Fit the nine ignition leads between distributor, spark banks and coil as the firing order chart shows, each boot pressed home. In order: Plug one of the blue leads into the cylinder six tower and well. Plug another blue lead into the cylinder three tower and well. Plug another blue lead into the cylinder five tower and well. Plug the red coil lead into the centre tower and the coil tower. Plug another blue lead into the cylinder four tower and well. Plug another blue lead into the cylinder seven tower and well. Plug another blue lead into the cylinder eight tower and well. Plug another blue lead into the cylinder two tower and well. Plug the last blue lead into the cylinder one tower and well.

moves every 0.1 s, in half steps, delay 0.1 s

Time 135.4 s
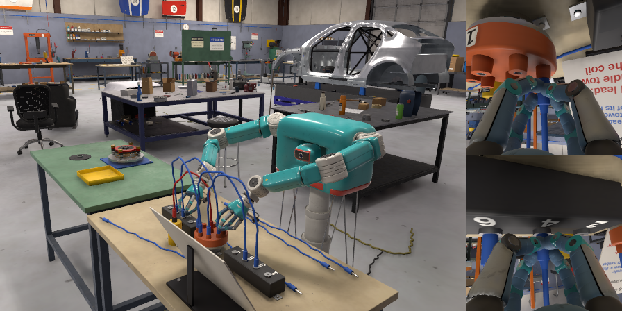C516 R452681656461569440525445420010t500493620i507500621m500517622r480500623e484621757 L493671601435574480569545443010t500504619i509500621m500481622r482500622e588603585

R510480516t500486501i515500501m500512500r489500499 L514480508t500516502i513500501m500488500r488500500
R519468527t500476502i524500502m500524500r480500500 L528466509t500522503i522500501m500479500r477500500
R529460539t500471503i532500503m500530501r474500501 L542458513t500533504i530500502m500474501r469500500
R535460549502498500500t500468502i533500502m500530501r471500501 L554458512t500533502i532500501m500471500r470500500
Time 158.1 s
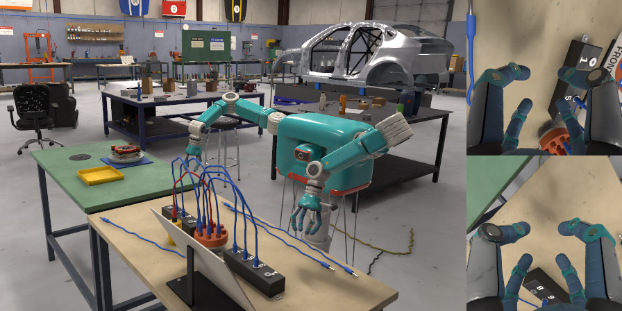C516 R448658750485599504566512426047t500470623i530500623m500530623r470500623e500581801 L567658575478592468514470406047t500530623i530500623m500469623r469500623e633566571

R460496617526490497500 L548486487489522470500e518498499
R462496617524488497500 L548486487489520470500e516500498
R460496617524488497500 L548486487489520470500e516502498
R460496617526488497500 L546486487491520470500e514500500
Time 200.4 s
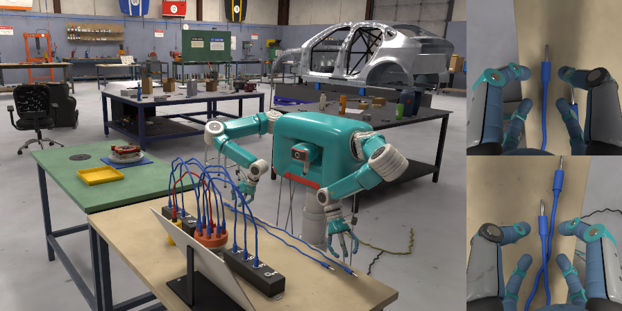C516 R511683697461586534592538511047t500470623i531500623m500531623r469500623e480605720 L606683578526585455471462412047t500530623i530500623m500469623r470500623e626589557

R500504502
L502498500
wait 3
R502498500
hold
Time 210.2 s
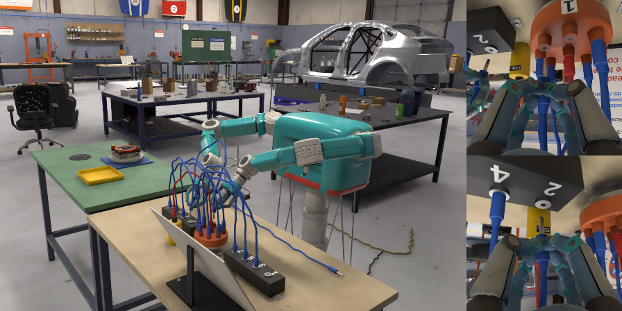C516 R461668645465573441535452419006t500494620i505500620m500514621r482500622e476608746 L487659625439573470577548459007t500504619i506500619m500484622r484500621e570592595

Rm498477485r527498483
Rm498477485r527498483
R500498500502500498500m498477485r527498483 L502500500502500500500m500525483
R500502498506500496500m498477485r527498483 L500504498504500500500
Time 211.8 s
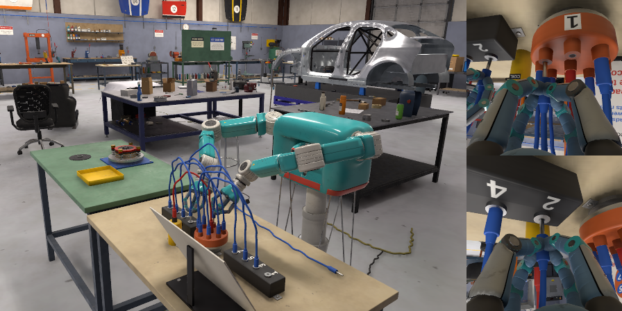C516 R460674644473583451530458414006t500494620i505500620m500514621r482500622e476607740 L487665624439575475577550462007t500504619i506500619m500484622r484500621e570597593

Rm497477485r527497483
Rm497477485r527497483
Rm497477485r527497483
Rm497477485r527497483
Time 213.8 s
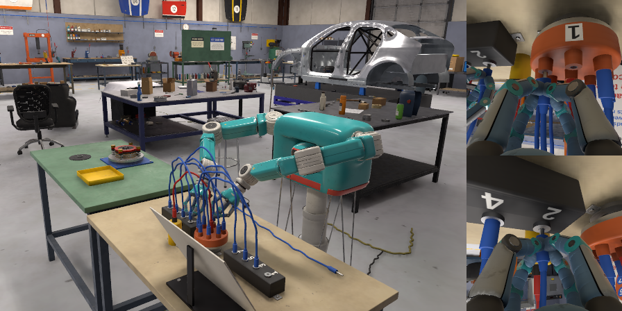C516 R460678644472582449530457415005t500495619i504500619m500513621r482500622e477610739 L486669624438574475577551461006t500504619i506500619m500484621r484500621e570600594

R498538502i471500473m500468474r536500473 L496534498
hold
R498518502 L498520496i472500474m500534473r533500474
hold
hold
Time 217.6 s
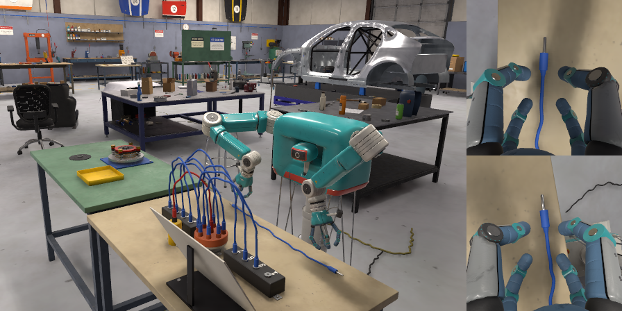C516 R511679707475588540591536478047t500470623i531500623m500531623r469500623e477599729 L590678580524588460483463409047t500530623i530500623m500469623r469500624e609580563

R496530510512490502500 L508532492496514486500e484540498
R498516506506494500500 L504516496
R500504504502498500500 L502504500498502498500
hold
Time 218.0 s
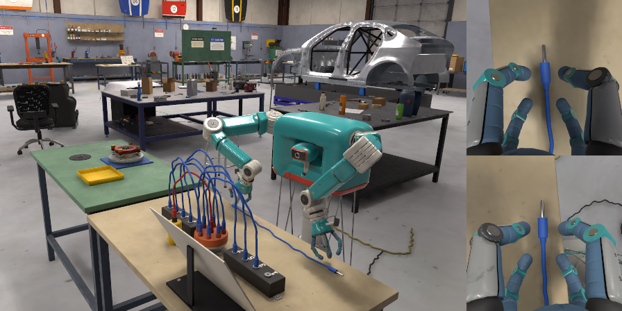C516 R510685709472585545592537487047t500470623i531500623m500531623r469500623e478602726 L591684578528585456472463411047t500530623i530500623m500469623r469500624e607585563

hold
R496508508t500504500i496500500m500495500r505500500 L506508492500496500500t500497501i497500501m500505500r505500500
R488520516500498500500t500505500i495500500 L511520482500494500500t500496501i496500501r506500500
R485526522500496500500i495500500m500494500r505500500 L513526478500492500500t500495500i495500500m500506500
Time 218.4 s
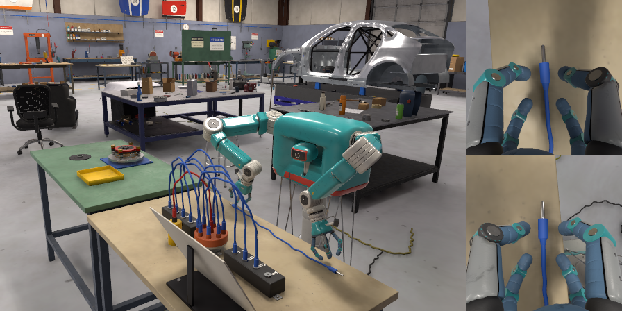C516 R510686709472585545592538487046t500470623i530500623m500530623r470500623e478603727 L592685577529585455473462411046t500530623i529500623m500470623r470500624e607586563

R487526520500496500500t500501499i498500499m500498499r502500499 L513524480500492500500t500496499i495500499m500505499r505500499e520524489
R492524514t500507497i489500496m500489496r512500496 L510522484500494500500t500489496i484500494m500516494r516500494e520526489
R496520508t500502500i498500500m500498500r502500500 L506520490t500496499i494500498m500506498r507500498e516526492
R498518506t500506498i491500497m500490497r509500497 L504520496t500491497i488500495m500512495r512500495
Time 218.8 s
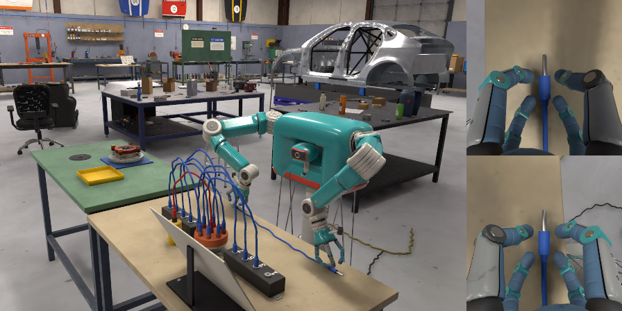C516 R507692713471585544592537489035t500475622i525500622m500524622r476500622e477605730 L594691573531585457478463410032t500523622i522500622m500478622r478500622e610590561

R498518506t500511495i483500492m500483492r517500492 L504518498t500504502i507500503m500493503r493500503
Rt500498501i502500501m500503501r497500501 L502512500m500492503r492500503
R500502500t500495503m500508503r493500503 Lm500491504r491500503
Rm500510504r491500504 Lm500493502r493500502
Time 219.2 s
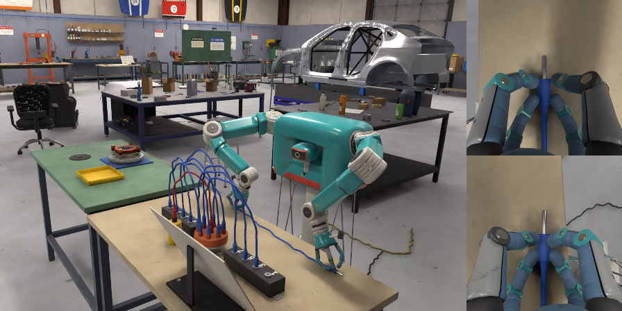C516 R506695714471585544592538489022t500482620i514500619m500518621r482500621e478608731 L595695572531585457478463410029t500522623i521500623m500480622r480500622e611594561

Rm500508503r492500503 Lr492500502
Ri503500501r494500502 Lm500492503r492500503
Rt500504500i497500501m500500502r500500502 Lt500496500i495500500m500499502r498500502
Rt500505500m500498501r502500501 Lt500495500m500501502r501500502
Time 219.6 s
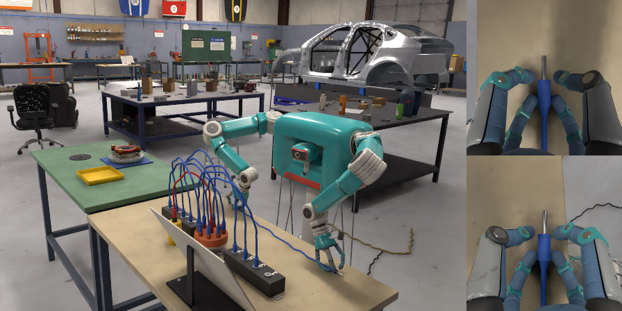C516 R506695714471585544592538489031t500476623i523500623m500521622r479500622e478608731 L595695572531585457478462410031t500524623i524500623m500479622r479500622e611594561

Rt500505500i495500500m500497501r503500501 Lt500495500i494500500m500502501r502500501
Rt500505500i494500500m500496500r504500500 Lt500495500i494500500m500503501r503500501
Rt500505500i494500500m500501500r499500500 Lt500495500i494500500m500498501r498500501
Rt500505500i495500500 Lt500495500i494500500
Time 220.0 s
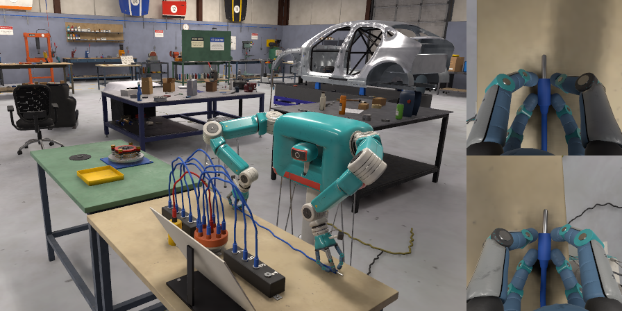C516 R506695714471585544592537489024t500482623i519500623m500519623r481500623e478608731 L594695572531585457478463410023t500518623i518500623m500481623r481500623e611594561

Rt500505500i494500500 Lt500495500i494500499
Rt500505500i494500500 Lt500495500i494500500
Rt500505500i494500500 Lt500495500i494500500
Rt500501499i497500498 Lt500495497i491500495m500507497r507500497
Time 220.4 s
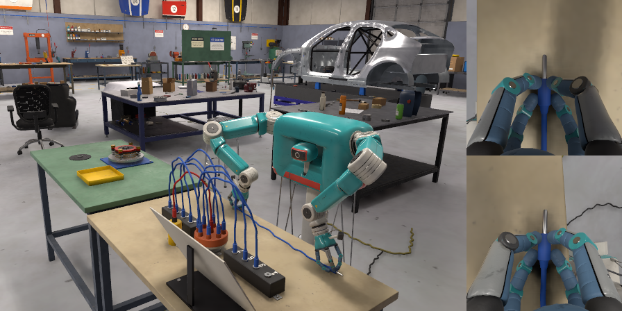C516 R506695714471585544592537489018t500487623i514500624m500519622r481500622e478608731 L594695572531585457478463410018t500513623i513500624m500481623r481500623e611594561

Rt500511493i482500489m500484493r516500493 Lt500485490i476500483m500523487r523500487
Rt500506496i489500493m500490496r510500496 Lt500476481i465500468m500535474r535500474
R502498500t500505498m500492497r508500497 L500498502t500474480i462500464m500536472r536500472
R502486496t500505498i488500494m500493497r508500497 L498486504500500502500r534500474
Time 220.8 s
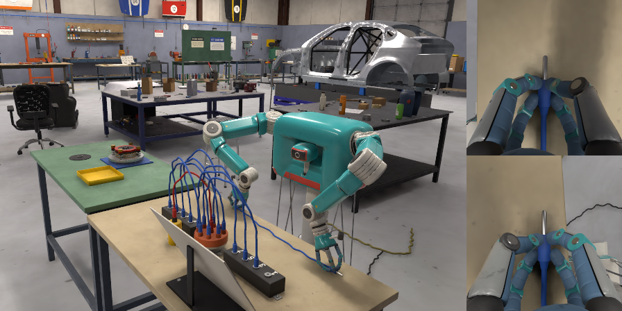C516 R506695714471585544592538489014t500490622i513500624m500517622r482500622e478608731 L595695572531584457478462410013t500511622i512500624m500484621r484500621e611594561

R504472494t500506497i487500493m500491496r509500496 L496474506i462500464m500534474
R506462492500502500500t500505497i492500496m500489495r512500495 L494464508500498502500t500482485i470500472m500534473r535500473
R508452488498506500500t500505496i491500494r512500494 L494452508502494500500t500483486r534500473
R501438474494514496500t500506496i490500494m500488494r513500493 L492438502506484502500
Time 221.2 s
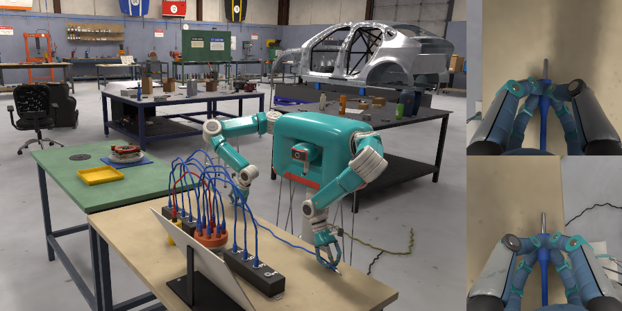C516 R507689713471585545592537488011t500493621i507500621m500517622r482500622e477603731 L594689573531585457479462410006t500504618i506500620m500485621r484500621e612589561

R489426456490520492500t500506496i489500493m500487493r514500493 L494426488510476506500
R472420437484526486500t500507496i488500492m500486492r515500492 L497420466518468511500
R462418425477530483500i487500492m500485492r516500492 L500420448524462515500
R458412421473530483500t500508495i486500491m499484491r518500490 L496416442525462521500
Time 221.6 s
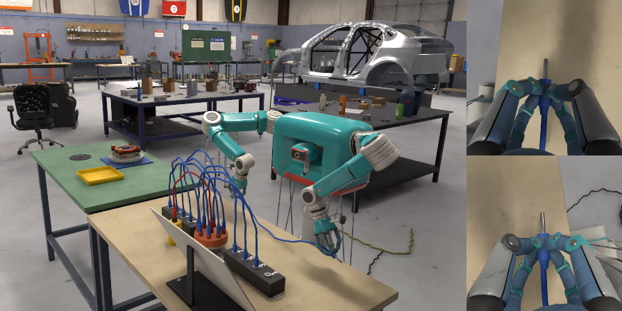C516 R504676704482589541591531473009t500494620i506500620m500517622r483500622e476594734 L593676570534589469495469405006t500504618i506500620m500485621r484500621e622580559

R460408421470526485500t500509495i485500491m499483491r519500490 L488412444523468525500
R466406423466520489500t500509494i484500489m499482490r520500489 L476406449521476529500
R472402425464516495500t500510494i483500489m499481489r521500488 L465402453517482534500
R478400427460510499500t500510493i482500487m499480488r522500487e507456520 L455400457511486538500t500486490i474500478m500529479r530500478e548474515
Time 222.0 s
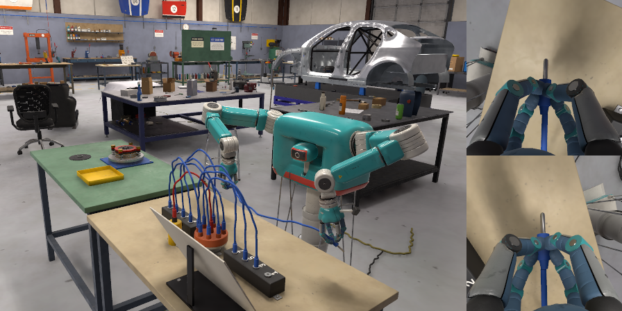C516 R495655684500598519586510449008t500494620i506500620m500516621r483500622e477582742 L588655558518598495524491403005t500504618i506500620m500485621r484500621e647571561

R482398429458506501500t500511492i481500486m499479487r523500486e509456520 L449400462507490540500
R482398431458504501500t500512492i480500485m499478486r524500485 L447398464507492542500
R484400428456506503500i479500484m499477486r525500484 L445400464507492542500
R488412424454510503500t500513491i478500483m499476485r526500483 L441414466507486544500t500490493i478500483m500525484r526500483
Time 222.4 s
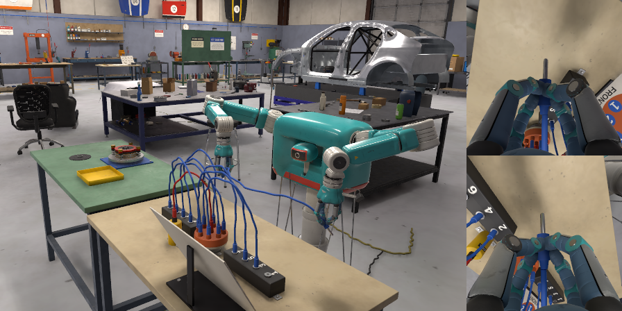C516 R491634668500599488583494445007t500495620i506500620m500516621r483500622e478574746 L576634550488599502532506405006t500504618i506500620m500485622r484500622e653567564

R490428420454516503500m499477485 L435434470507480546500
R498462420458522503500t500514490i477500482m499475484r528500482 L435468480505472542500t500488492i477500481m500527482r528500481
R506496422462528503500t500513491i478500483m499477485r526500483 L438502488503466538500t500490493i478500483m500525483r526500483
R516530429468532503500t500515489i475500480m499474482r530500480 L442540500503460532500t500488491i477500481m500527481r528500481e490508494
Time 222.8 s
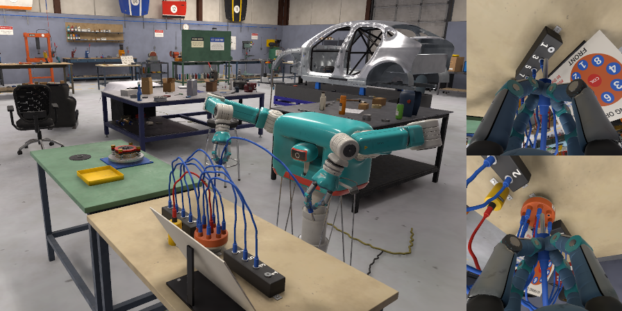C516 R489622650493591458575478438006t500495620i506500620m500515621r483500622e478575742 L562623544458591501543521412006t500504618i506500620m500484622r484500622e654568563

R520552437474536501500t500514490i477500482m499475484r528499482 L446566508505456528500e478506493
R522566447478534499500t500516488i474500478m499472480r531499478 L452578513505456524500t500486489i474500477m500530478r531500477
R523570453482532499500t500515489i476500480m499474482r530499480 L458580515503460518500t500484487i471500474m500533474r534500474
R525570455484532500500t500513490i478500483m498477485r527499482 L463582519504462516500t500483486i470500472m500534472r535500472e455536483
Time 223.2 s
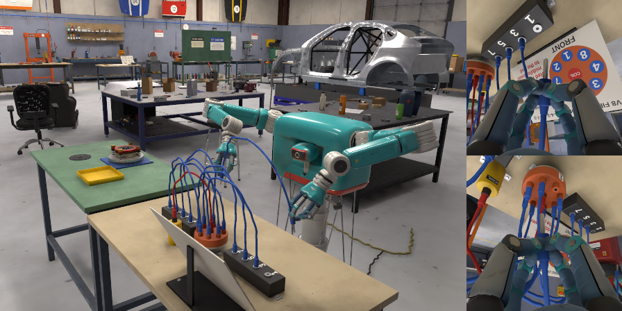C516 R493634636480582446558466427006t500495620i505500620m500515621r483500622e478583731 L550637545443581487563534430006t500504618i506500620m500484622r484500622e647571561

R523570455484534500500t500512491i479500484m498478486r526499483 L463580517504462516500e457560479
R521570457484532498500m498478486r526499483 L462580513504460516500t500485489i473500476m500531477r532500476e455576479
R509568462486530498500m498478486r526499483 L462574507504462516500t500490493i478500483m499525484r526501483
R499564468488528498500m498478486r526499483e519556453 L466568499504466512500t500488491i475500480m499528480r529500480
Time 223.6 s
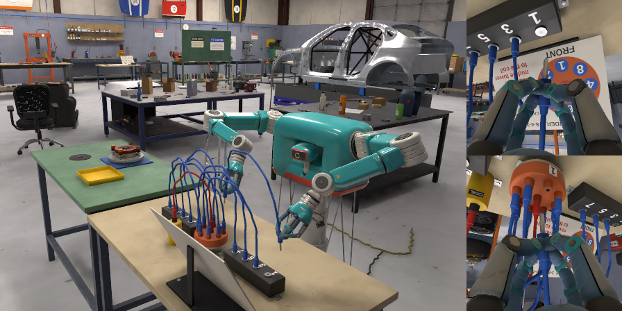C516 R497649627467576443540457419006t500495619i505500620m500515621r483500622e480597718 L541655548440575474576543451005t500504618i506500620m500485622r484500622e638585557

R489552476492522498500m498478486r526499483 L472554491502472508500t500489492i477500482m499526482r527501482
R488538484494514498500m498478486r527499483 L482540489502480504500t500490493i478500483m499525483r526501483
R492520494m498478486r527499483 L492520494502490502500m499525483
R498504500500502500500m498478486r527498483 Lm499525483r526501483
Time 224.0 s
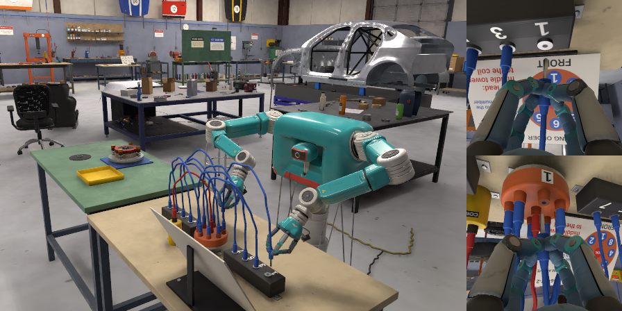C516 R494660622460573444528452417006t500495619i505500620m500515621r483500622e483604714 L536667546442573465581548466006t500504618i506500620m500484622r484500622e631594557

Rm498478486r527498483 Lm499525483r526501483
Rm498478486r527498483 Lm499525483r526501483
Rm497478486r527498483 Lm499525483r526501483
Rm497478486r527498482 Lm499525483r526501483
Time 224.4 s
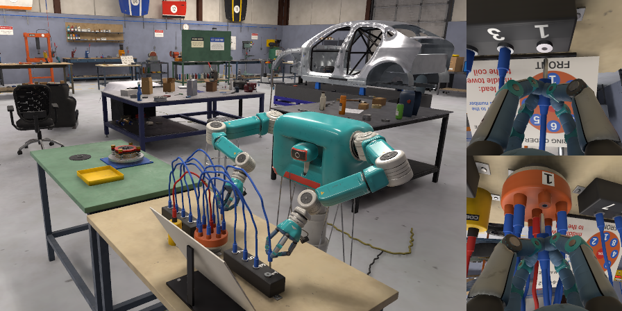C516 R494660622460573445527452417006t500495619i505500620m500515621r483500622e483604714 L536667546442573465581548467006t500504618i506500620m500484622r484500622e631594557

Rm497478486r527498482 Lm499525483
Rm497478486r527498482 Lm499525483r526501482
Rm497478486r527498482 Lm499525483r526501482
Rm497478486r527498482 Lm499525483r526501482
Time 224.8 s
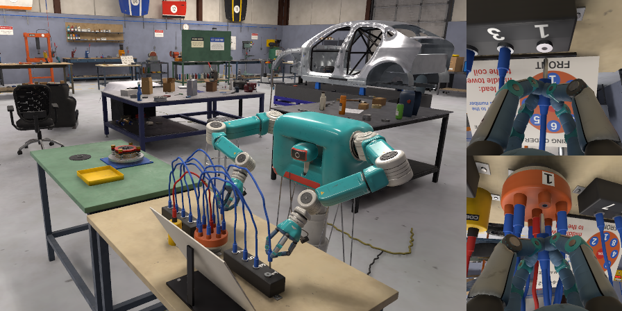C516 R494660622460573445527452417006t500495619i505500620m500515621r483500622e483604714 L536667546442573465581548467006t500504618i506500620m500484622r484500622e631594557

Rm497478486r527498482 Lm499525483r526501483
R500502498498500498500m497478486r527498482 L500504500500500502500m499525483r526501483
R498510494494500496500m497478486r527497482 L498514498500500508500m499525483r526501482
R498516494492500496500m497478486r527497482 L496520498502500510500m499525483r526501482
R500514494494500496500m496478486r527497482 L498516498m499525483r526501482
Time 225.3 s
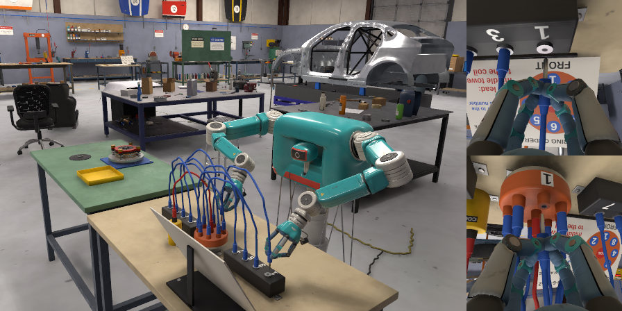C516 R494662621461572443526449418006t500495619i505500620m500515621r483500622e483606715 L535669545439571465579551467006t500504618i506500620m500484622r484500622e632597557

R500510498m496478486r527497482 L498512500502500504500m499525483r526501482
R502506500m496478486r527497482 L500508500500500502500m499525483r526501482
R502508502m496478486r527497482 L502510502m499525483r526501482
R502510502m496478486r527497482 L502510502m499525483r526501482
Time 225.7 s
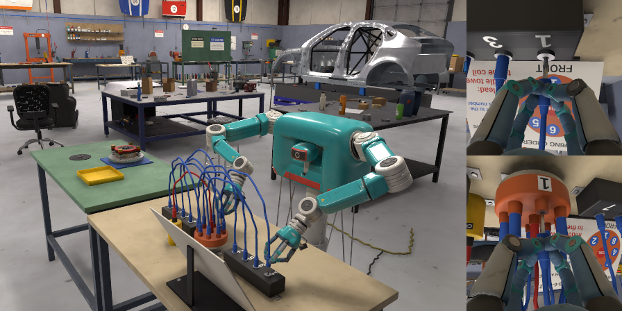C516 R494665620462572442526447419006t500495619i505500620m500515621r483500622e483608715 L534672545438570466578553467006t500504618i506500620m500484622r484500622e631599557

R502508502m496478486r527497482 L502506502m499525483r526501482
Rm496478486r527497482 Lm499525483r526501482
Rm496478486r527497482 L502498500m499525483r526501482
Rm496478486r527497482 Lm499525483r526501482
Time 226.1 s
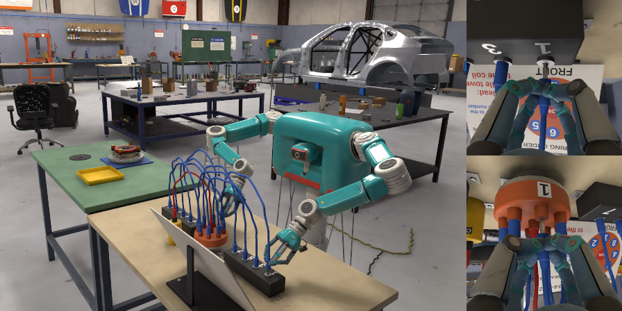C516 R494667620462572442526447419006t500495619i505500620m500515621r483500622e483609715 L534674545438570466578553467006t500504618i506500620m500484622r484500622e631600557

Rm496478486r527497482 Lm499525483r526501482
Rm496478486r527496482 Lm499525483r526501482
R500502500m495478486r527496482 L500502502m499525483r526501482
R500510500m495478486r527496482 L500510502m499525483r526501482
R502516502m495478486r527496482 L502516500m499525483r526501482
